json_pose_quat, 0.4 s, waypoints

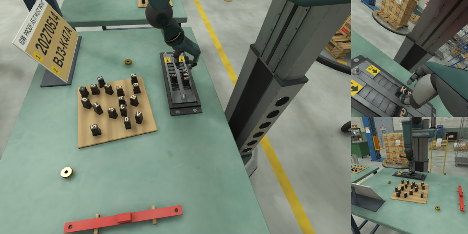R 307 -15 77, 8 -12 -99, -99 13 -10, 19, tips 15 24 124, 15 70 125, 6 44 71. Base. Camera 508 550 555, -18 -57 -80, -97 25 4
{"arm": {"position": [0.307, -0.015, 0.077], "rotation": [0.008, 0.654, -0.753, 0.071], "gripper": 0.019, "thumb": [0.015, 0.024, 0.124], "index": [0.015, 0.070, 0.125], "middle": [0.006, 0.044, 0.071]}, "base": [0.000, 0.000, 0.000]}

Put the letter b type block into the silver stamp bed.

{"arm": {"position": [0.381, 0.018, 0.110], "rotation": [-0.023, 0.597, -0.784, 0.169], "gripper": 0.022, "thumb": [0.015, 0.021, 0.124], "index": [0.015, 0.073, 0.125], "middle": [0.006, 0.044, 0.074]}}
